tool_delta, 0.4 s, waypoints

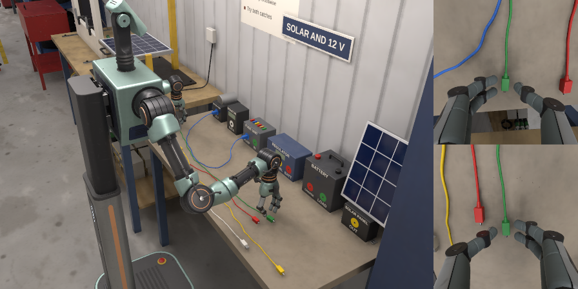R 200 1061 1231, 5 100 -7, 76 0 65, 28, tips 0 -23 145, 12 22 147, -12 22 146. L -224 1060 1979, -3 100 8, -94 0 -34, 27, tips 0 22 146, 12 -22 147, -12 -22 147. Base. Camera 1964, 0 52 85, 100 1 0

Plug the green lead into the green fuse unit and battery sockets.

R502499528500500500491t500504500i500495500m500496500 L502500527500500500489t500495500i500505500m500506500 B500500500
